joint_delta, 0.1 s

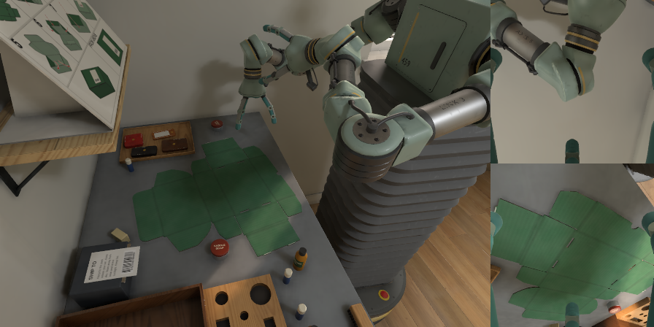R joints 40 34 -32 101 111 -136 -15, 490 -222 145, 2 21 -98, -28 94 20, 142, tips 0 -82 147, 71 41 147, -71 41 147. L joints 75 17 -78 127 52 -66 22, 434 -169 390, 39 -83 -39, 56 55 -61, 142, tips 0 82 147, 71 -41 147, -71 -41 147. Torso joints 496. Base. Camera 646 611 696, -12 -73 -67, -99 14 2

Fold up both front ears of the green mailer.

R499499500499498500499500t500500500i500500500m500500500 L454526532506633357560500 B500500500
